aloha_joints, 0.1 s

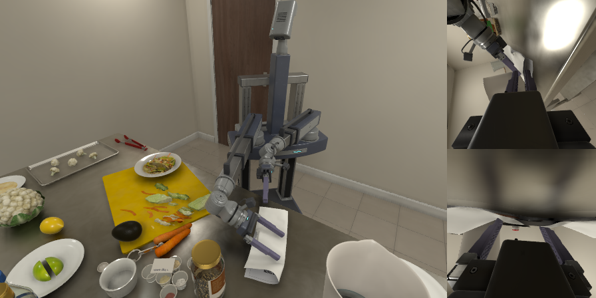R joints 24 146 139 62 -86 92, 778 -261 914, 42 78 -47, -88 48 0, 80. L joints -47 32 50 -52 -35 -38, 590 -250 940, 89 -28 -36, -31 21 -93, 14. Torso joints 535. Camera 1238 -474 1533, -87 9 -48, 12 99 -3
[-0.819, 0.032, 0.050, -0.907, -0.619, -0.670, 0.17, 0.413, 0.146, 0.139, 1.084, -1.493, 1.611, 0.99, 0.535]

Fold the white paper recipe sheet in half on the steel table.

[-0.733, 0.019, 0.037, -0.846, -0.482, -0.735, 0.00, 0.409, 0.147, 0.139, 1.065, -1.489, 1.612, 0.99, 0.536]
